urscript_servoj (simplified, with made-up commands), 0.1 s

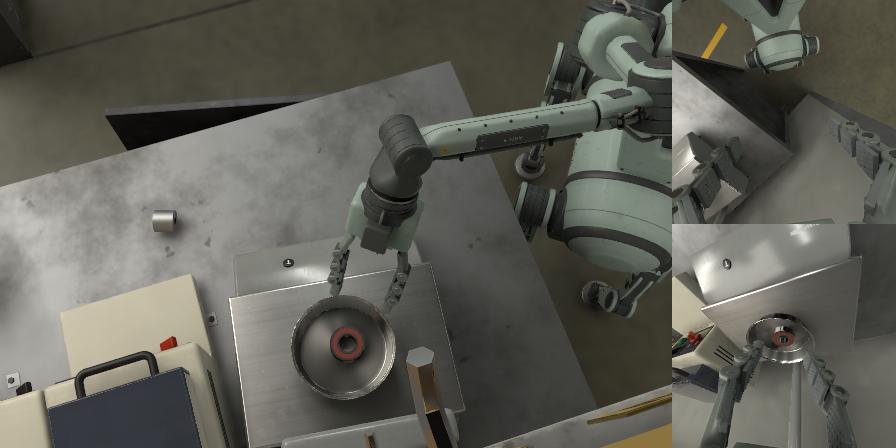R joints 135 -10 108 74 71 79 121, 637 -461 220, 51 -2 -86, 3 100 0, 61. L joints 154 9 -110 74 -28 103 -119, 407 -29 301, 0 0 -100, 0 100 0, 116. Torso joints 266. Camera 872 -417 1169, -31 -11 -94, -31 95 -1
right: servoj([2.3576, -0.1705, 1.8845, 1.2962, 1.2412, 1.3749, 2.1151])
right: rq_move(121)
left: servoj([2.6864, 0.1592, -1.9255, 1.2998, -0.4917, 1.7906, -2.0836])
left: rq_move(0)
set_torso([0.266])

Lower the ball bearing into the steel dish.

right: servoj([2.4170, -0.1967, 1.8764, 1.3741, 1.2009, 1.3969, 2.0752])
right: rq_move(33)
left: servoj([2.6858, 0.1599, -1.9260, 1.3031, -0.4927, 1.7871, -2.0831])
set_torso([0.267])
